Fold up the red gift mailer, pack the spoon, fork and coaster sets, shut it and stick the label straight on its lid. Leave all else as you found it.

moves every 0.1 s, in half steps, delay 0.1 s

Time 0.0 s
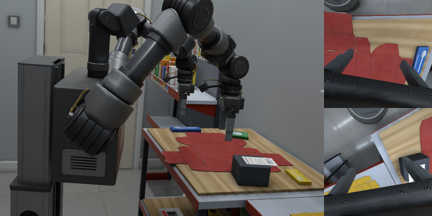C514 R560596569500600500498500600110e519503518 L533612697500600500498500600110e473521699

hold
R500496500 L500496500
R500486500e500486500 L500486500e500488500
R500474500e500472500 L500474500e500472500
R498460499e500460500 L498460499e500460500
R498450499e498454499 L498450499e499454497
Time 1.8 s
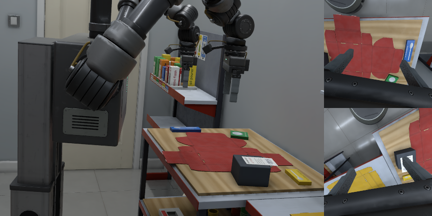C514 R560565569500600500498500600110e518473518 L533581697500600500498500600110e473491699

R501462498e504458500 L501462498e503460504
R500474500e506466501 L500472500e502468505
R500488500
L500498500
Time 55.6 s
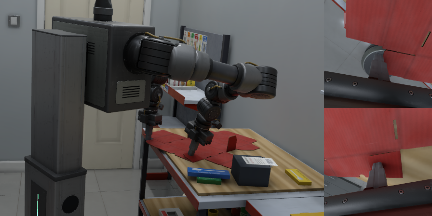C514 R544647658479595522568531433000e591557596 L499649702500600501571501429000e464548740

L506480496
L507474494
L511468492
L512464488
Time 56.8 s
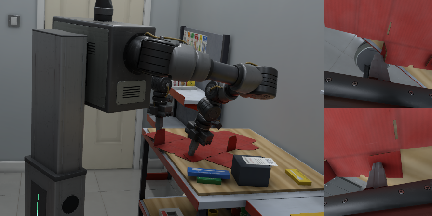C514 R544647658478595522567531433000e590557596 L511637690506600494570492429000e471541735

L539522463475500477500
L537532469477500478500
L528538478487500485500
R501510503500502500510 L518538484
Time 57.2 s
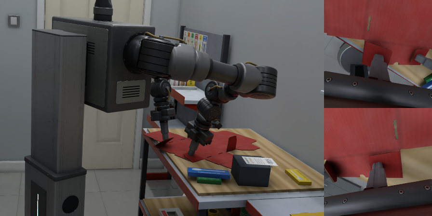C514 R544647658479595522568531433000e591557596 L519642682521596479567471432000e466550738

R517480510498502495507 L511532492
R538448522496502489510 L506526496
R564432534494502484500 L503516499
R575436537494500484505 L502508501503500499510
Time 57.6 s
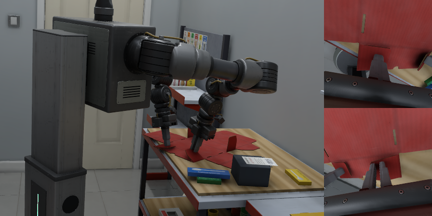C514 R548640661483596521568526432005e591553598 L520647681522595478567469432000e467555737

R584448542494500484500 L497486505513498500509
R592456545494502484505e489444533 L490458511525496498515
R589468550494502484500 L486438516532496497500
R587478556494502484505 L481432518535496496515
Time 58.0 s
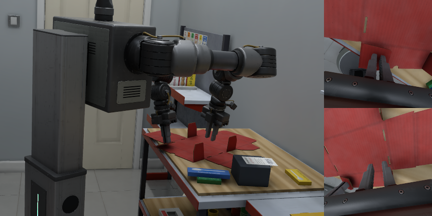C514 R566630669494598517570516430020e589541603 L520642682523597489568476430014e469552735

R583490563495500482500 L472436518534496498500e550420464
R584500566495500482505 L465444514534496498507e557422449
R585504568495502482500 L452464504536496499500e575426420
R579504563496502485500 L444482492534496498500e587432395
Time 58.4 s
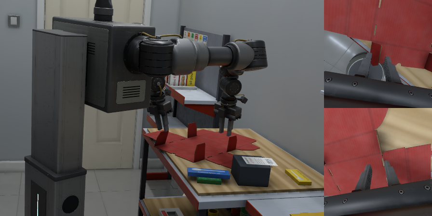C514 R582628682505599513571506430030e584537614 L513630685525596512569491429030e479537729

R549502541498500490500 L460494492522496499500e564456415
R519500516 L482498496
hold
hold
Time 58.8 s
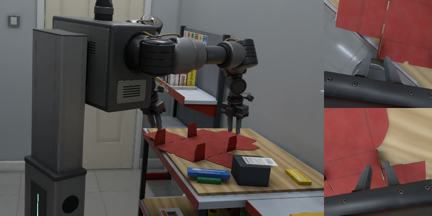C514 R591628688510599511571501429030e577538624 L507629683525593525571500429030e490527714

hold
hold
R501500498
R501502498 L499500497
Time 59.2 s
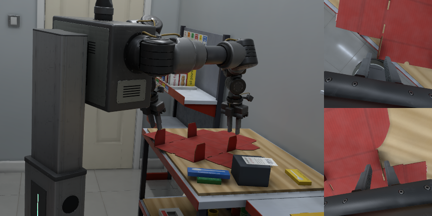C514 R591629689511599511571501429030e577538624 L507629684525593525571500429030e490527714

L498500499
hold
hold
hold
R504514502500500500496 L504514502500500500496
